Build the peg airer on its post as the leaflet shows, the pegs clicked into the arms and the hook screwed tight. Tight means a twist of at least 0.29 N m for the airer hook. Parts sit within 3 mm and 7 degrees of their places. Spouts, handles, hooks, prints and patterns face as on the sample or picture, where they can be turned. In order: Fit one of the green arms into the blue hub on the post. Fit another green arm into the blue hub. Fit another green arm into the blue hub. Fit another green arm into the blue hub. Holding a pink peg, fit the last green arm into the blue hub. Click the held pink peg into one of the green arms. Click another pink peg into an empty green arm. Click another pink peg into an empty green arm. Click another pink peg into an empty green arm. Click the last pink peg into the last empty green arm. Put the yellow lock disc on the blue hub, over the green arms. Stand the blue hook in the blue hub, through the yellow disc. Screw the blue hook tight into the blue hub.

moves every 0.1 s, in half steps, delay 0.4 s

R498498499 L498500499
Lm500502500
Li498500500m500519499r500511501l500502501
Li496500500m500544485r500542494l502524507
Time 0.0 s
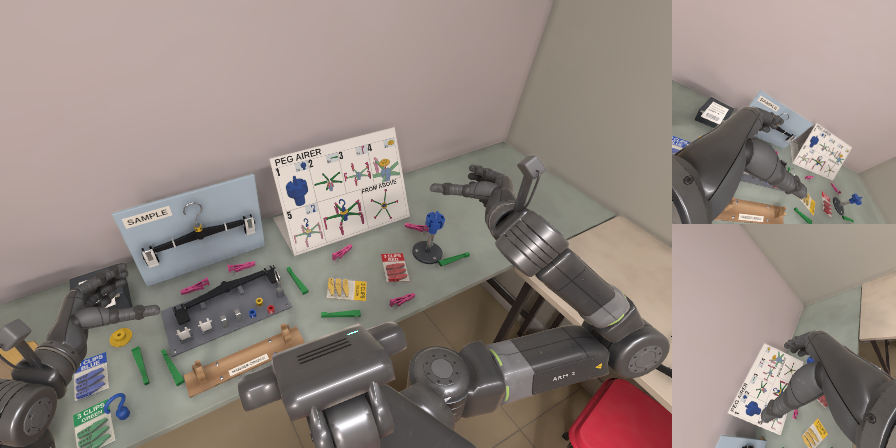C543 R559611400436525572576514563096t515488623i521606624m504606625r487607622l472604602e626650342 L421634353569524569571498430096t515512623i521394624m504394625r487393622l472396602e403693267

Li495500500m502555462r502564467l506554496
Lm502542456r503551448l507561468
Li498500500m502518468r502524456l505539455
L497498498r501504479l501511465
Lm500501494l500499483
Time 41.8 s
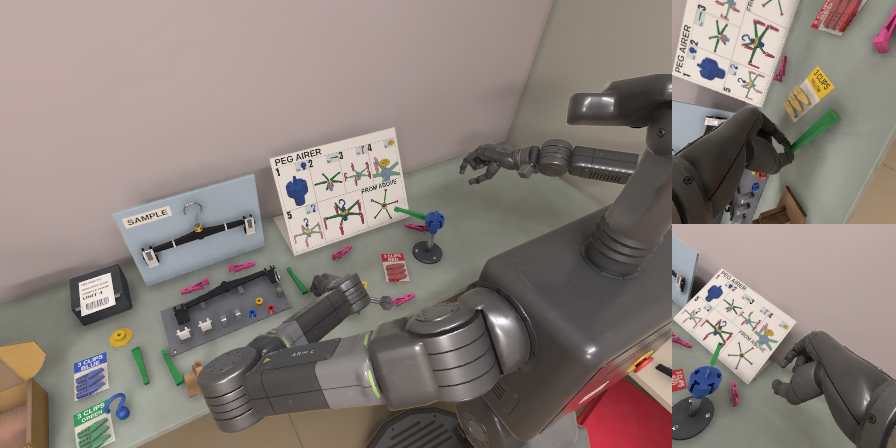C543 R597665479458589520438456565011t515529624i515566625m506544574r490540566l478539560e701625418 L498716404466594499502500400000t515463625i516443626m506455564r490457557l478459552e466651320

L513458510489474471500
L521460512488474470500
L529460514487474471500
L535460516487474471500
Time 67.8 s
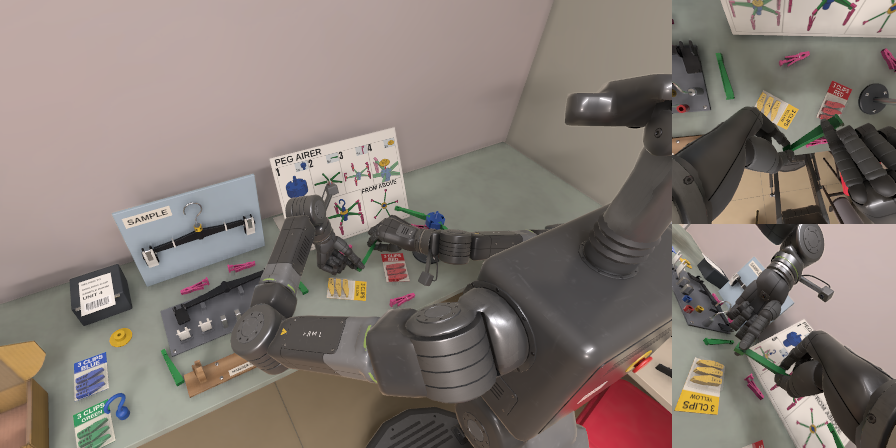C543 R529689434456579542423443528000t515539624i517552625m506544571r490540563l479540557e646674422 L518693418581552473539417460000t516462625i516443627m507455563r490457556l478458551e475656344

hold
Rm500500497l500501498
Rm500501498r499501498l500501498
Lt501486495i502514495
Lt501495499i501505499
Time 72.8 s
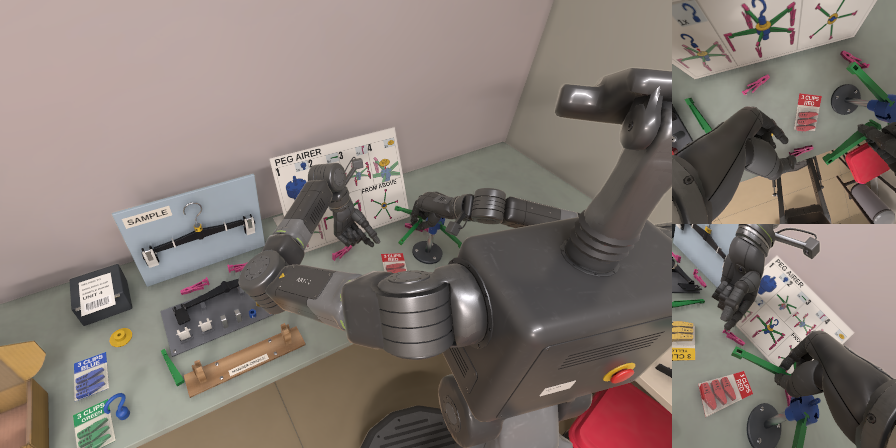C543 R561686450478596519432471567000t515540624i516552625m506546563r490543555l478542551e665662416 L529689437573552455529417452011t515472625i515434626m506457574r490460566l479461560e473653373

R505500503487508499500
hold
hold
hold
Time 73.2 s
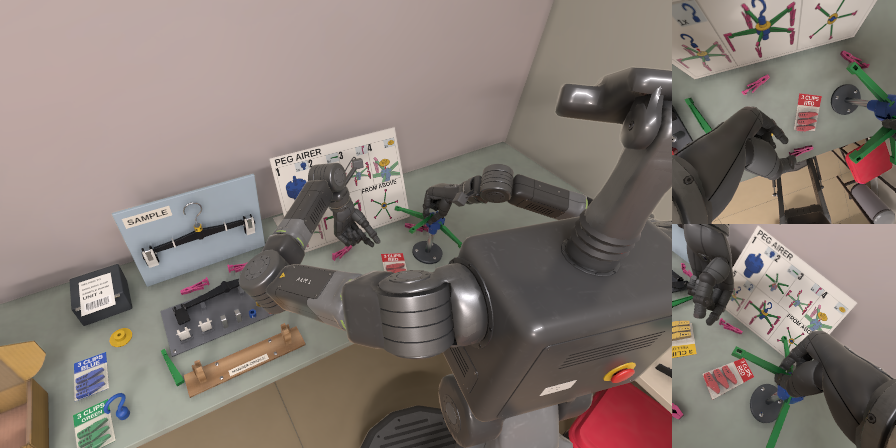C543 R569684454480598498439489578000t515540624i516552625m506546563r490543555l478542551e669656419 L529689437573552455529417452011t515472625i515434626m506457574r490460566l479461560e473653373

R501500498498498499500
R501504498493492496500
R503508499494490494500
R501508498
R501508498
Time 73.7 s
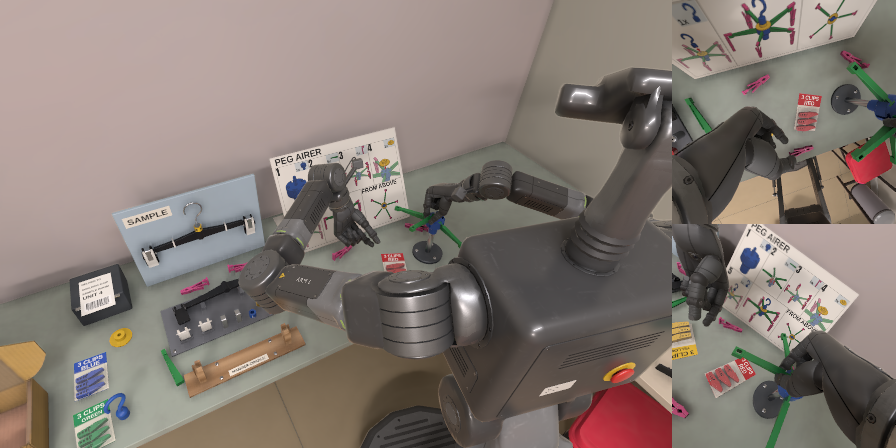C543 R569684455481598495441493580000t515540624i516552625m506546563r490543555l478542551e669655420 L529689437573552455529417452011t515472625i515434626m506457574r490460566l479461560e473653373

R499508497503500495500
R499508497507500492500
R499510497510500490500
R500514496508500491500
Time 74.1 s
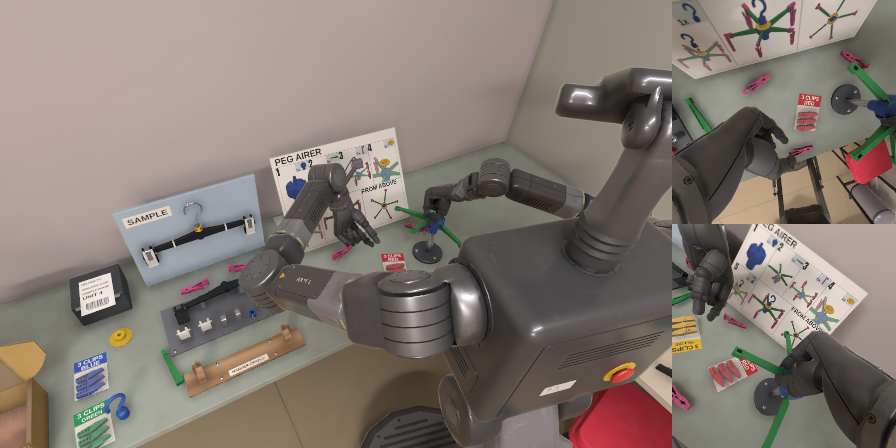C543 R569686455484598491437497577000t515540624i516552625m506546563r490543555l478542551e668654421 L529689437573552455529417452011t515472625i515434626m506457574r490460566l479461560e473653373

R501498498500500500500
hold
hold
hold
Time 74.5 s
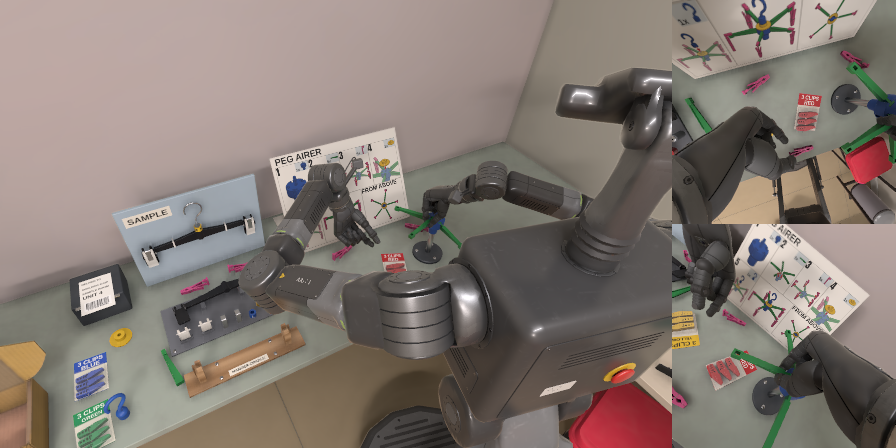C543 R569687454488599495436496577000t516540624i516552625m506546563r490543555l478542551e667655421 L529689437573552455529417452011t515472625i515434626m506457574r490460566l479461560e473653373

hold
hold
R503498499499500502500
R503494499496496507500
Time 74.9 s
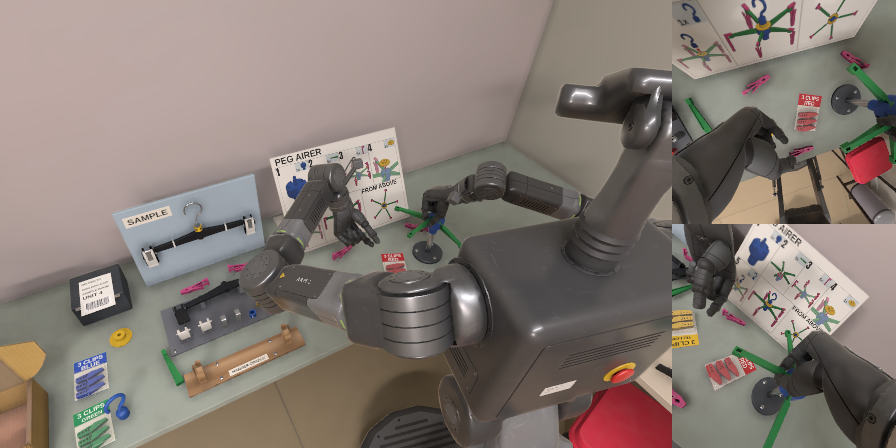C543 R569687454488599495436496577000t516540624i516553625m506546563r490543555l478542551e666655421 L529689437573552455529417452011t515472625i515434626m506457574r490460566l479461560e473653373

R503490499493492512500
R505488499491490516500
R504486498491490516500
R503492499494494510500
R501498498
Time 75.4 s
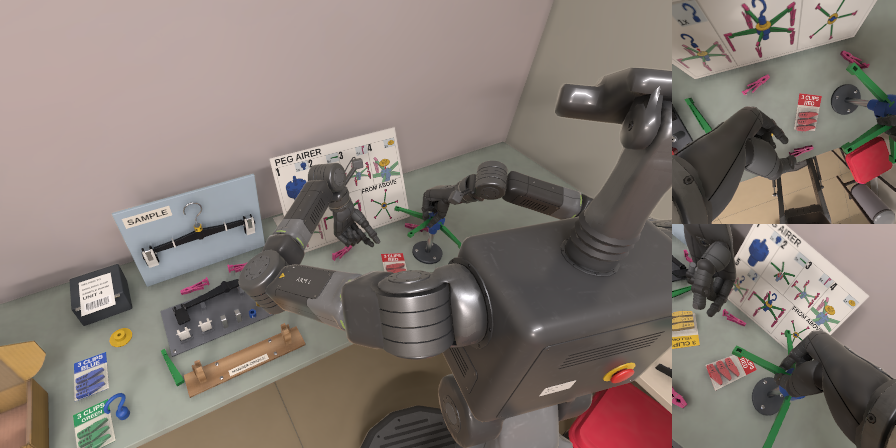C543 R569687454486599493436496577000t516540624i516553625m506546563r490543555l478542551e667655421 L529689437573552455529417452011t515472625i515434626m506457574r490460566l479461560e473653373

hold
R499502497
R499500497
hold
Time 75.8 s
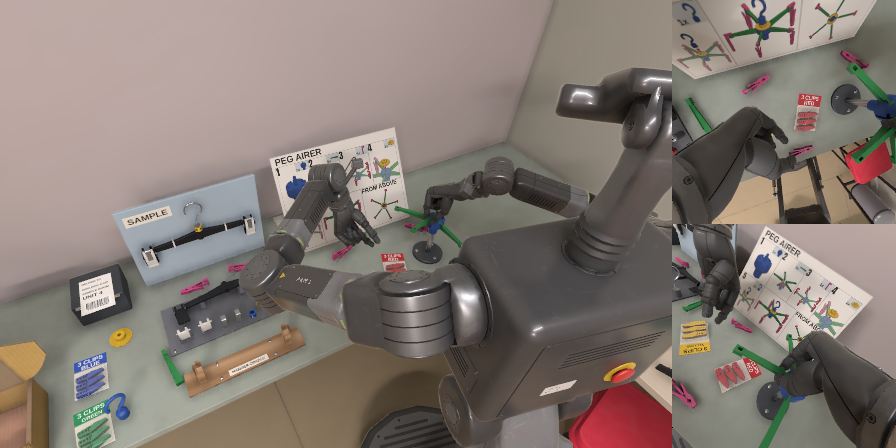C543 R569685454478597487432494573000t516540624i516553625m506546563r490543555l478542551e671654419 L529689437573552455529417452011t515472625i515434626m506457574r490460566l479461560e473653373

hold
hold
R500496500500498496500
R500496500502496492500
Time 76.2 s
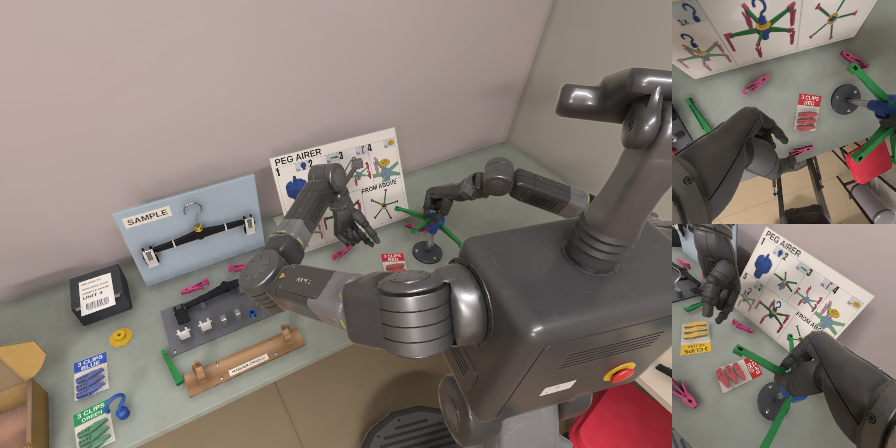C543 R569686454478597487432494573000t516540624i516553625m506546563r490543555l478542551e671655419 L529689437573552455529417452011t515472625i515434626m506457574r490460566l479461560e473653373

R497498501
R498504499
R501506498502500497500
R502508497506500494500
R500508496508500491500
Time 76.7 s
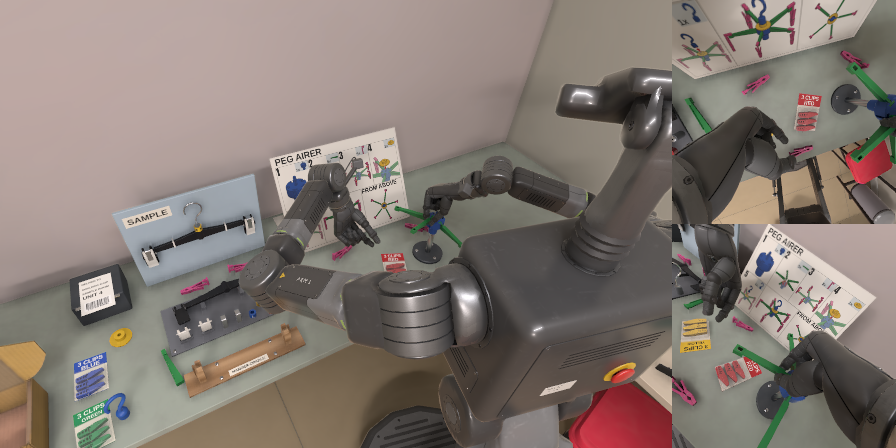C543 R569686454481597487430496572000t516540624i516553625m506546563r490543555l478542551e670654420 L529689437573552455529417452011t515472625i515434626m506457574r490460566l479461560e473653373

R498510496509500492500
R499510497507500492500
R499510497
R501510498
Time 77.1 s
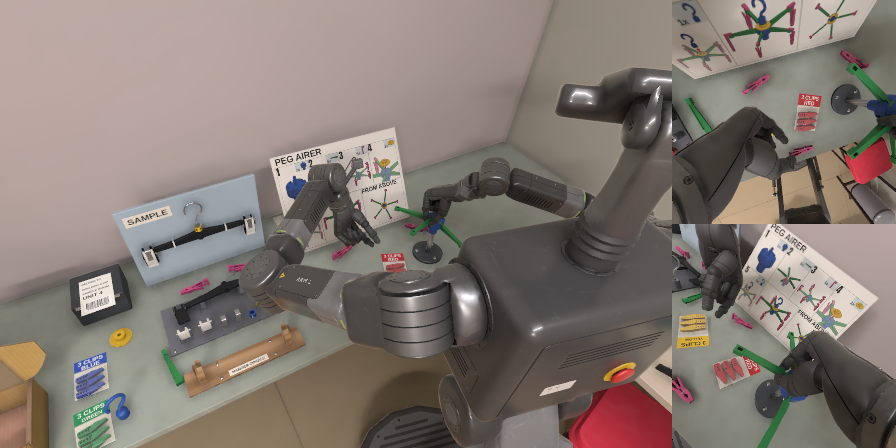C543 R569687455483598488430496572000t516540624i516553625m506546563r490543555l478542551e669654420 L529689437573552455529417452011t515472625i515434626m506457574r490460566l479461560e473653373

R501512498t506529485
R501510498
hold
R501502498
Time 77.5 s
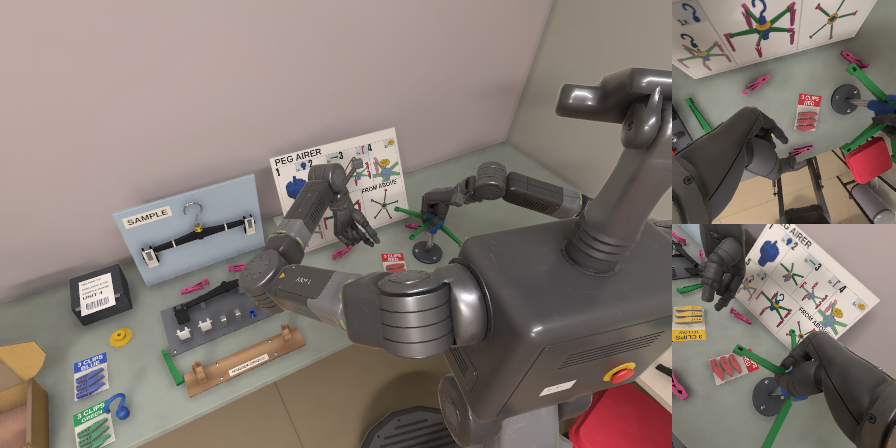C543 R569690454488599493430497571000t516540624i516553625m506546563r490543555l478542551e668655421 L529689437573552455529417452011t515472625i515434626m506457574r490460566l479461560e473653373

hold
hold
Rt504518493i504482492 L496474495t500495500i500505500
Rt501503499i501497499 L487450490t499494500i500506500
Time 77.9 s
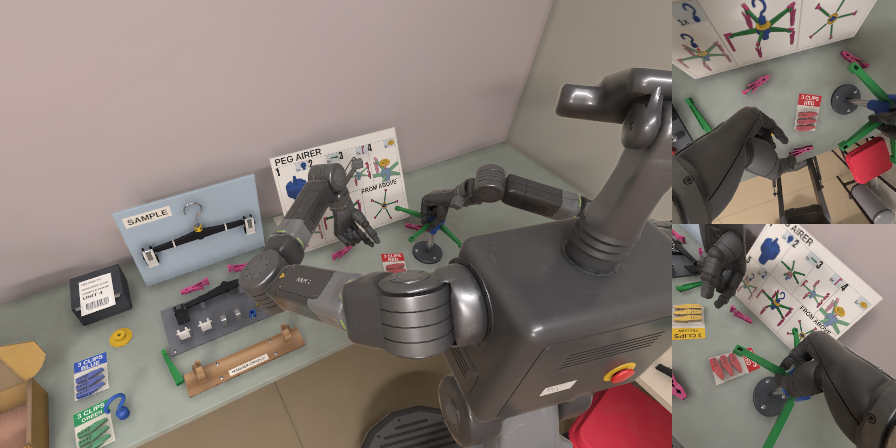C543 R569691454488599493430497571000t516540624i516553625m506546563r490543555l478542551e667656420 L529689437573552455529417452011t515472625i515434626m506457574r490460566l479461560e473653373

R502500497t500499500i500501500 L467432481502492508500t500494500i501506500
Rt500499500i500501500 L449434468502486517500t500495500i501506500
Rt501499500i500501500 L432444458502478524500t501495498i501506498r500500499l500500499
Rt501498500i500502500 L421458452501476526500t500498500i500502500r500501500l500501500
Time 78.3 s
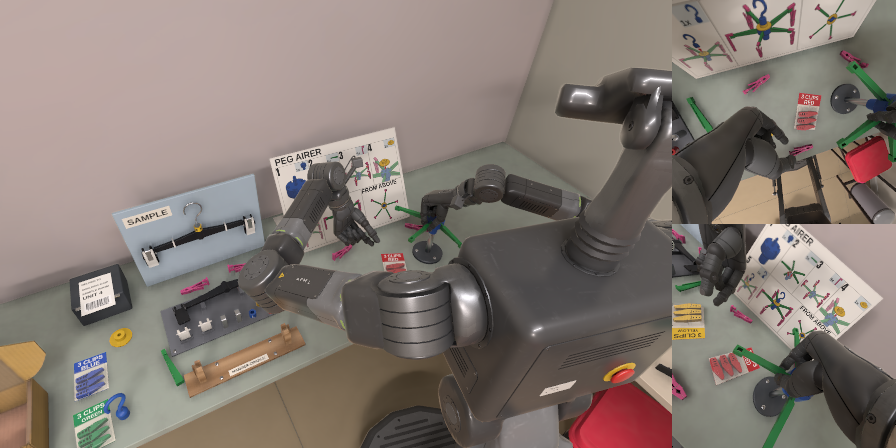C543 R569691455488599493430497571000t515539624i516553625m506546563r490543555l478542551e667656420 L528686437573552455529417452008t515469625i515437626m506457574r490460566l479461560e473653373

R501492498t501493500i499508499m500499503r500498502l500499502 L414472450502474529500
R501480498t500490500i499512499r500499503l500499503 L408482447500476528500
R502460501t500493500i499509500m500499507r500498507l501497504 L406490443501478526500
R503446499t499496500m500500503r500498506l501499505 L402496441502478524500r500499500l500499500
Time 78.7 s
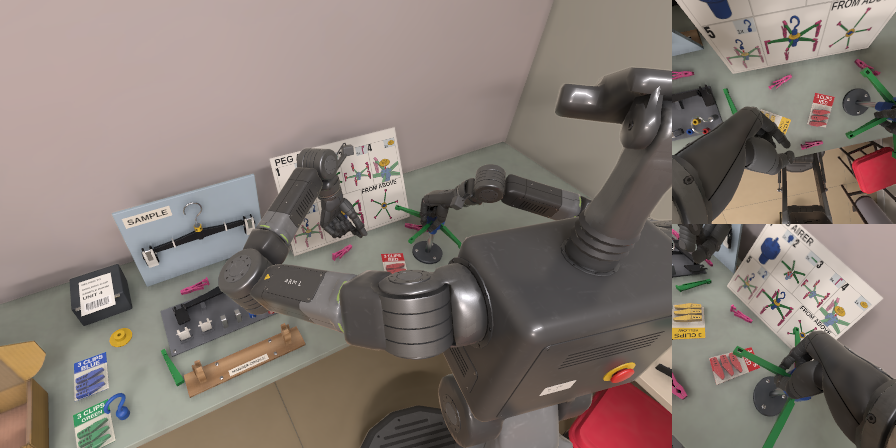C543 R569691454488599493430497571000t515537624i516555626m506546563r490543555l478542551e668656420 L518676431571561463544422455000t516462624i516445625m506457574r490460566l479461559e466647368

R503458499m500498505r500499502 L402502441502478524500
Rm500499504r500500502l500500503 L400508442502478524500
R503496499m500499504r500500502 L401512443500480523500
Rl500500502 L401514443500480523500
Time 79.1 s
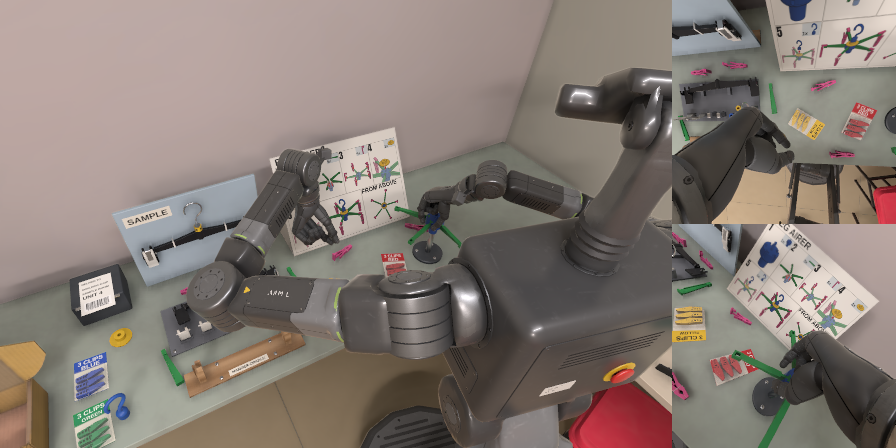C543 R569687455488599493430497571012t516528624i515566625m506544568r490541560l478539554e668655421 L500673421563573475564432463000t515463625i516443626m506457574r490460566l478462560e457640354

Rm500500502r500500502 L404518442501482522500
Rm500501502r500500502 L404522442503482523500
Rl501500501 L404526442502480524500
L405528445500480523500
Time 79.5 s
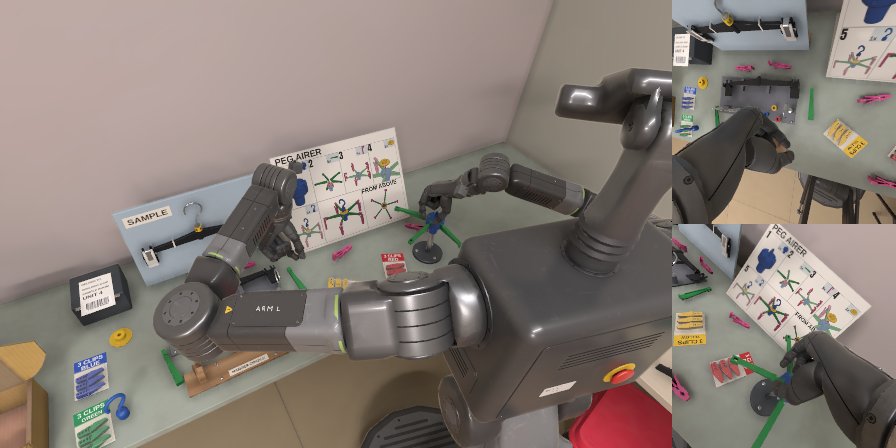C543 R569683454488599493430497571012t515528624i515566626m507543572r490540564l478539558e667653422 L479676410554583484578444474000t515463625i516443626m506457574r490460566l478461560e451633337

L407530446501480522500
L407534446503480523500
L410538448502480524500
L412540449502478524500
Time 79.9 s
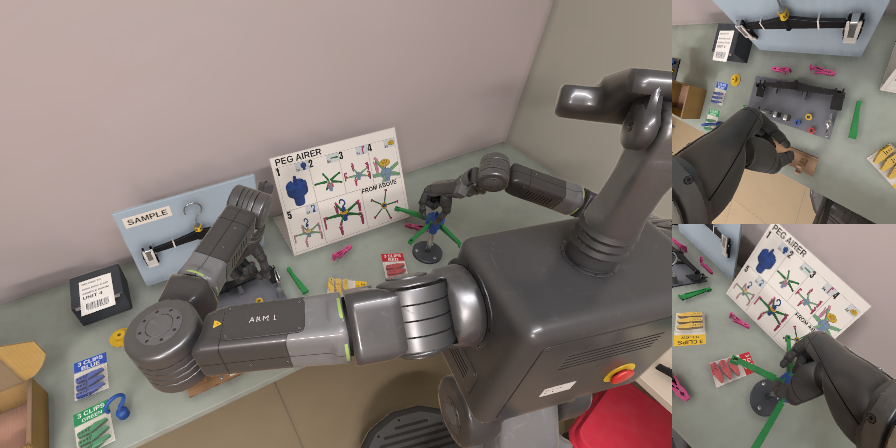C543 R569683454488599493430497571012t515528624i515566626m507543574r490540566l479540559e667652422 L462680400544589491588455482000t515463625i516443626m506457574r490460566l478461560e449623321

L414544450502478524500
L415548451501478526500
L420552454503476527500
L427558455503476527500
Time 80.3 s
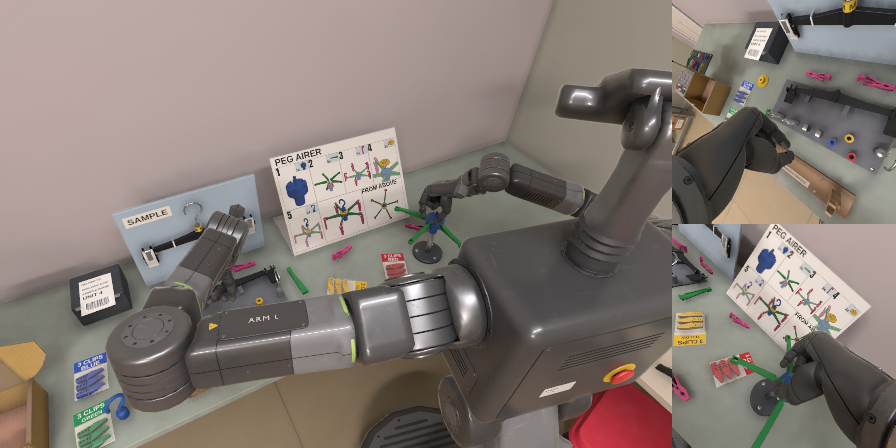C543 R569683454488599493430497571012t515528624i515566626m507544574r490540566l479539560e668652422 L441688388529596497596471496000t515463625i516443626m506457574r490460566l478461560e450614312

L435564460503476527500
L443570467500480523500
L458568476500488516500
L474562485
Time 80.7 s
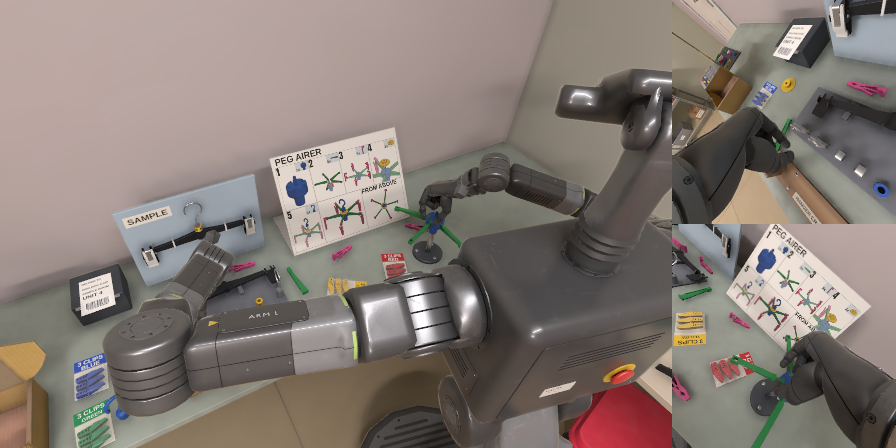C543 R569683454488599493430497571012t515528624i515566626m507544574r490540566l479539560e668653422 L426697380515599501598485509000t515463625i516443626m506457574r490460566l478461560e450611310

L491540492501498503500
L498516496
hold
L502496501
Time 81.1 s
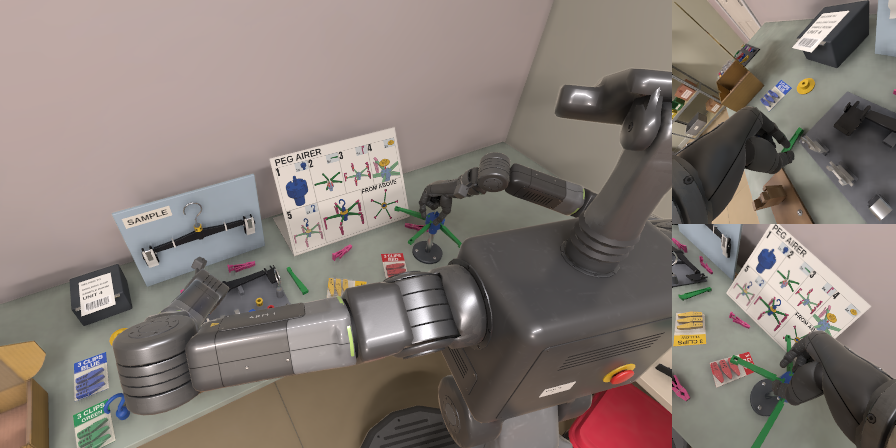C543 R569683454488599493430497571012t515528624i515566626m507544574r490540566l479539560e668653422 L413712372500600503598500522000t515463625i516443626m506457574r490460566l478461560e450617313

hold
hold
hold
hold
hold
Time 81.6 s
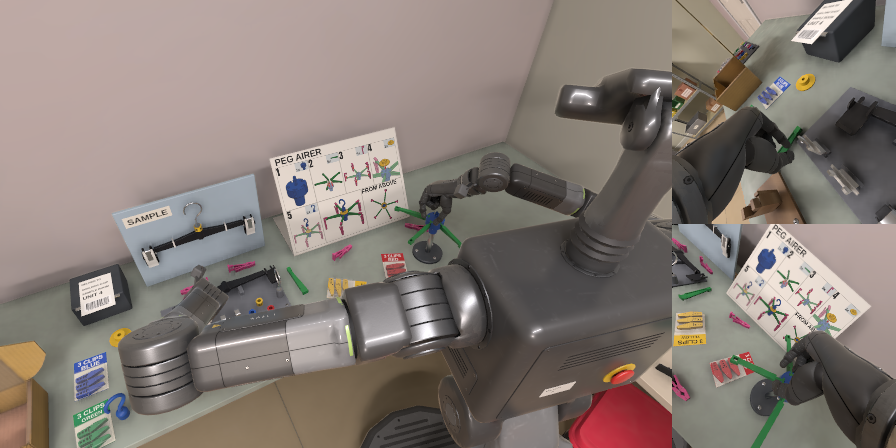C543 R569683454488599493430497571012t515528624i515566626m507544574r490540566l479539560e668652422 L412716372499600503597500523000t515463625i516443626m506457574r490460566l478461560e450620314

R502500501 L503496502
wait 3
L503506499500502500500
L503514499
L503520499
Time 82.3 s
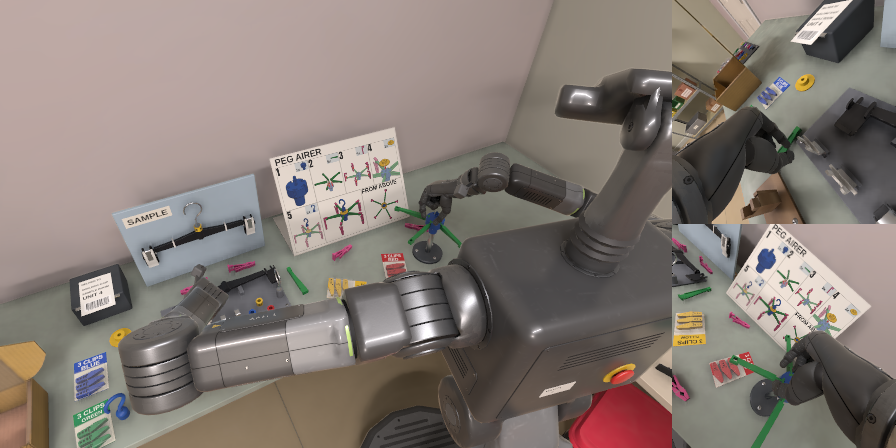C543 R569683455488599493430497571012t515528624i515566626m507544574r490540566l479539560e667653422 L412716372499600503597500523000t515463625i516443626m506457574r490460566l478461560e450621314

L502520501
L502520501
L500518500
L492510493500502500500
L481502484
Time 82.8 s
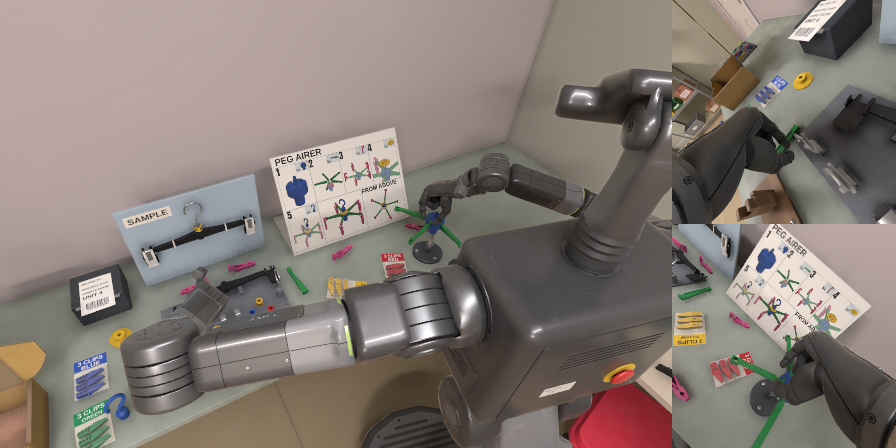C543 R569683454488599493430497571012t515528624i515566626m507544574r490540566l479539560e667653422 L412718372499600503598500522000t515463625i516443626m506457574r490460566l478461560e450622314

L477496480
L482498480
L486496485
L491496488
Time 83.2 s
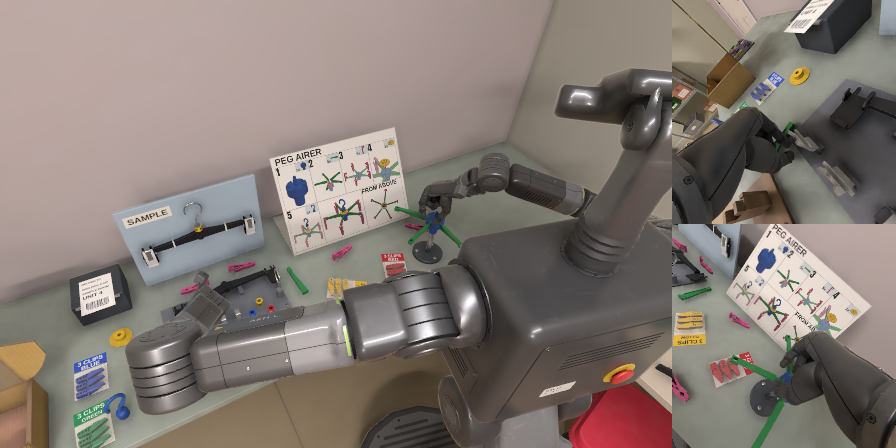C543 R569683455488599493430497571012t515528624i515566626m507544574r490540566l479539560e667653422 L412722372499600503598500522000t515463625i516443626m506457574r490460566l478461560e450625315

L498494496
L503492499
L503482502
L502474501
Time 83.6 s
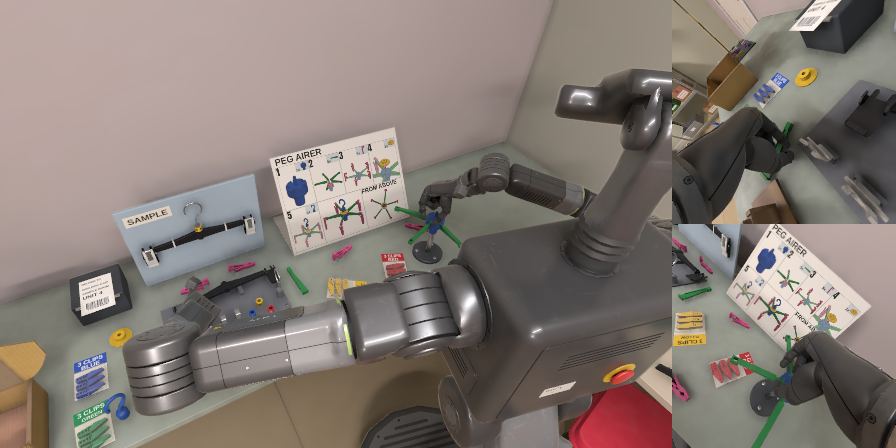C543 R569683454488599493430497571012t515528624i515566626m507544574r490540566l479539560e667653422 L408722369499600503598500521000t515463625i516444626m506457574r490460566l478461560e450623314

L502466501
L502464501
L502472501
L503484499
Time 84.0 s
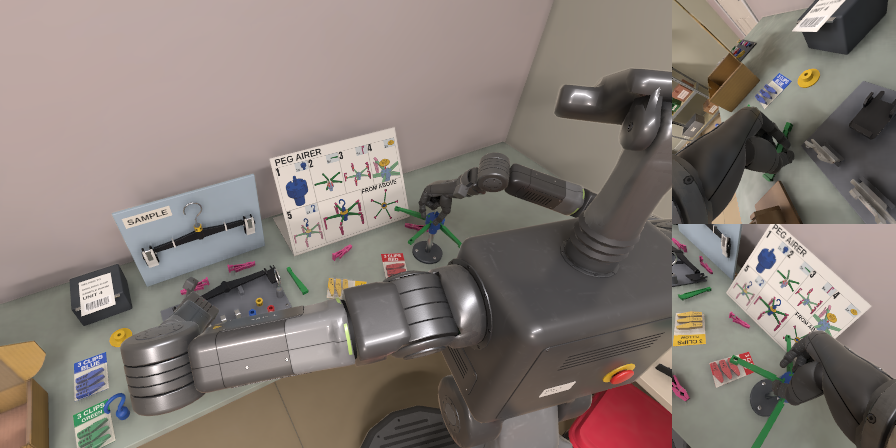C543 R569683455488599493430497571012t515528624i515566626m507544574r490540566l479539560e668653422 L407721368499600503598500521000t515463625i516443626m506457574r490460566l478461560e450622314

hold
hold
hold
L500496500500490500500t500505500i499495500
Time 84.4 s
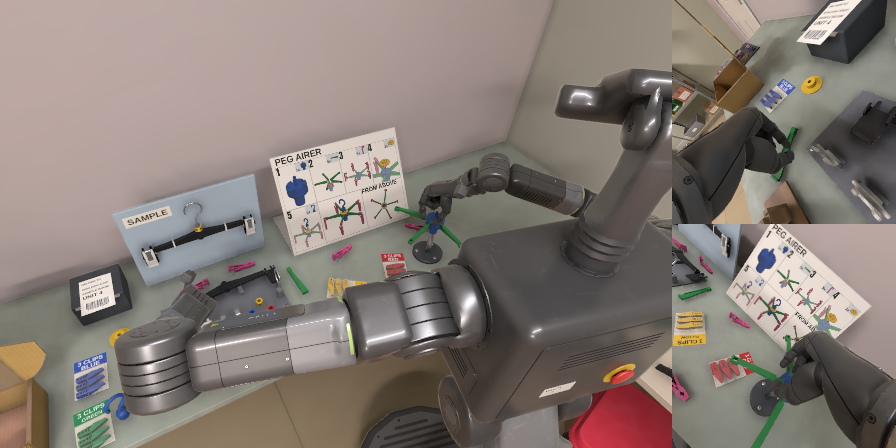C543 R569683454488599493430497571012t515528624i515566626m507544574r490540566l479539560e668653422 L407716368499600503598500521000t515463625i516443626m506457574r490460566l478461560e450618312

L497494501500482500500t500510500i499491500
L492492502498472499500
L485492503498464499500
L477492503498460499500
L473494503497460501500
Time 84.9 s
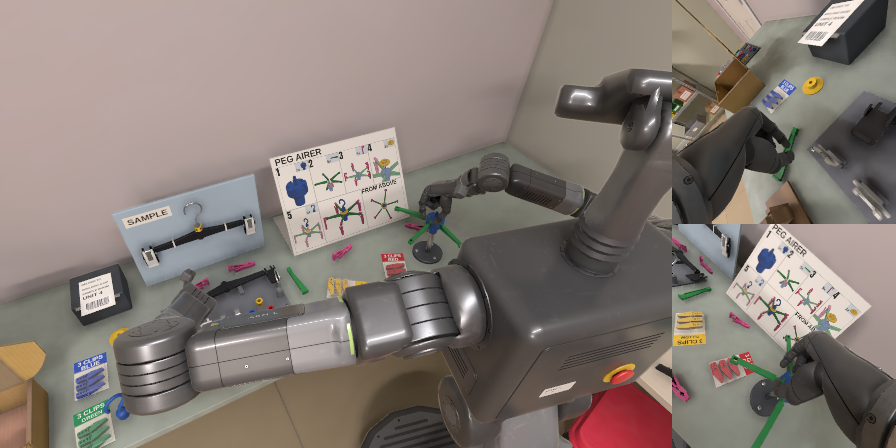C543 R569683454488599493430497571012t515528624i515566626m507544574r490540566l479539560e668653422 L407715368499600503597500523000t515464625i516443626m506457574r490460566l478461560e450617312

L470494504497460501500e501534535
L472496505498460499500
L475496504498460499500
L480500502498462499500
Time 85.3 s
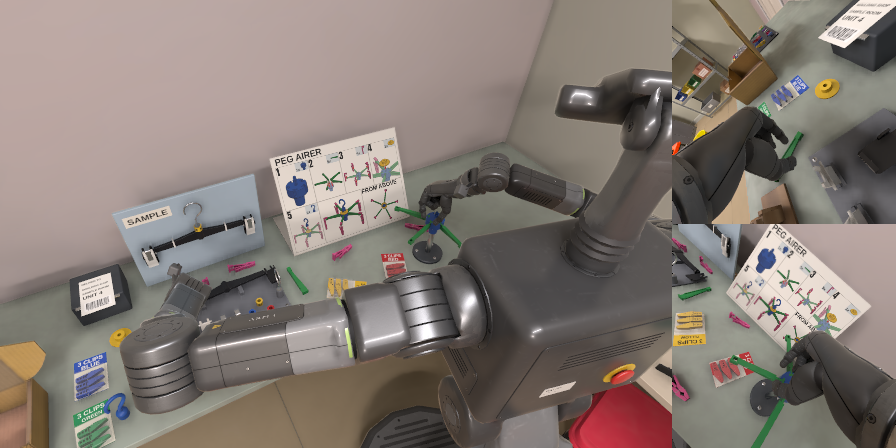C543 R569683454488599493430497571012t515528624i515566626m507544574r490540566l479539560e668653422 L404714368499600502591500541012t515472625i515435626m506457574r490460566l478461560e450623315

L487500502498466499500
L495500501500474500500
L498500499499484502500
hold
